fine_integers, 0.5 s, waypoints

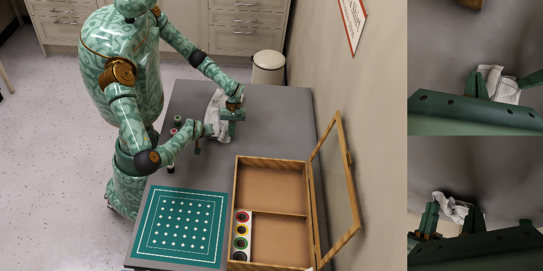R 361 -94 35, 20 62 -76, -93 -12 -35, 2. L 473 -76 33, 0 -37 -93, -100 -7 3, 2. Base. Camera 498 -1273 1261, -9 69 -72, 99 11 -1
36101,-9416,3523,-19351,15105,3142,222,47320,-7616,3331,20850,-19342,3681,234,0,0,0

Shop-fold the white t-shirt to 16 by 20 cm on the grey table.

34819,1618,13839,-19087,17372,1844,296,47856,2357,13961,18493,-19223,5702,161,-5,4,0
